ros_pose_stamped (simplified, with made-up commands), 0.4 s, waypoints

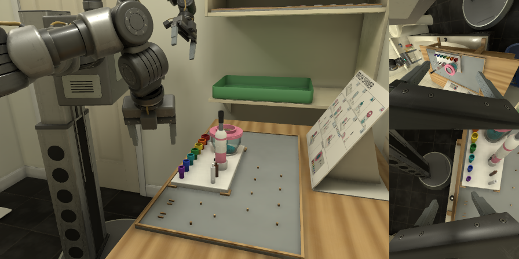R 298 -407 171, -3 43 -90, 100 7 0, 80. L 340 135 331, -6 -60 -80, 51 67 -53, 110. Base. Camera 420 -1072 440, -3 94 -35, 100 3 -2
right_pose: {position: {x: 0.2982, y: -0.4068, z: 0.1708}, orientation: {x: -0.666, y: -0.713, z: -0.150, w: 0.160}}
right_gripper: {position: 0.0796}
left_pose: {position: {x: 0.3399, y: 0.1354, z: 0.3311}, orientation: {x: 0.262, y: 0.912, z: -0.310, w: 0.058}}
left_gripper: {position: 0.1100}
base: {forward: 0.0000, left: 0.0000, turn_left: 0.000}

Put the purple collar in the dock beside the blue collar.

right_pose: {position: {x: 0.2900, y: -0.4172, z: 0.1730}, orientation: {x: -0.666, y: -0.713, z: -0.149, w: 0.161}}
left_pose: {position: {x: 0.3398, y: 0.1358, z: 0.3311}, orientation: {x: 0.262, y: 0.912, z: -0.309, w: 0.058}}
